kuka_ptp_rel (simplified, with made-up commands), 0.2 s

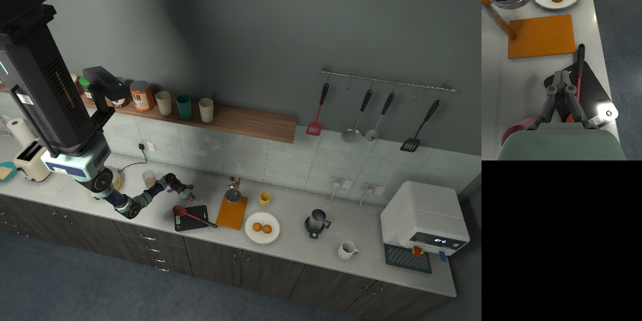R joints 19 6 74 -47 -72 -94, 340 -289 1014, -4 -72 -69, -100 5 -1, 0. Torso joints 566. Base. Camera -614 -745 2596, 65 13 -75, 22 -97 3

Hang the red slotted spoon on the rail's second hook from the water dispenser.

PTP_REL {A1 2.04, A2 0.49, A3 -5.34, A4 -0.56, A5 2.76, A6 3.70}
GRIP(40.0)
